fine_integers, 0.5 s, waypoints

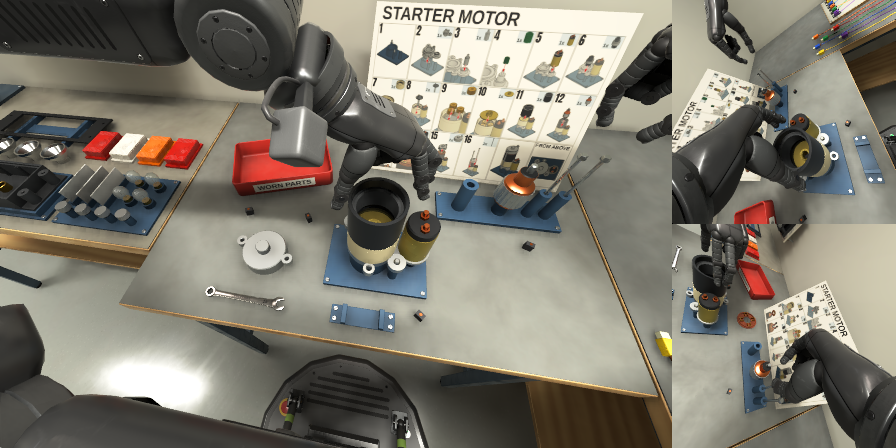R 461 -273 1063, 0 0 -100, 56 83 0, 14, tips 15 27 124, 15 68 125, 7 44 74, -10 40 66, -21 39 60. L 357 2 1007, 0 -2 -100, -36 93 -2, 95, tips 15 8 124, 24 -102 126, 7 -102 125, -10 -40 65, -22 -40 58. Base. Camera 138 12 1268, 53 12 -84, 17 -98 -3
46061,-27346,106259,-9220,-30011,-38,1419,1493,2663,12395,1534,6801,12532,652,4363,7414,-965,4000,6632,-2135,3869,5966,35726,160,100706,5692,-30869,297,9490,1476,819,12423,2410,-10157,12571,663,-10183,12543,-1005,-4030,6539,-2191,-3996,5836,0,0,0

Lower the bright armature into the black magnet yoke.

46076,-27357,106268,-9225,-30024,-25,1505,1485,2463,12442,1529,7038,12579,600,4368,7625,-969,4030,6605,-2113,3872,5975,35688,214,101902,5690,-30861,292,9497,1482,819,12444,2407,-10209,12568,657,-10204,12541,-1006,-4034,6600,-2111,-3936,5948,-2,1,-1
